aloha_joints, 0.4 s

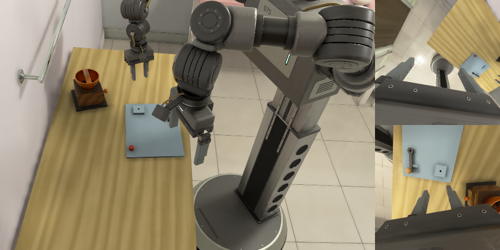R joints 74 68 -104 111 -60 -9 38, 386 -424 173, 0 13 -99, 100 1 0, 44. L joints 133 19 -130 81 -74 43 143, 581 252 553, 0 0 -100, 0 -100 0, 110. Torso joints 885. Base. Camera 921 727 1194, -41 -57 -71, -87 48 11
[2.313, 0.331, -2.268, 1.408, -1.299, 0.749, 2.500, 1.00, 1.292, 1.195, -1.807, 1.929, -1.051, -0.162, 0.658, 0.40, 0.885, 0.000, 0.000, 0.000]

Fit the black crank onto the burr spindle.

[2.314, 0.330, -2.268, 1.407, -1.300, 0.749, 2.499, 1.00, 1.187, 1.218, -1.817, 2.086, -0.960, -0.375, 1.329, 0.40, 0.885, 0.000, 0.000, 0.000]
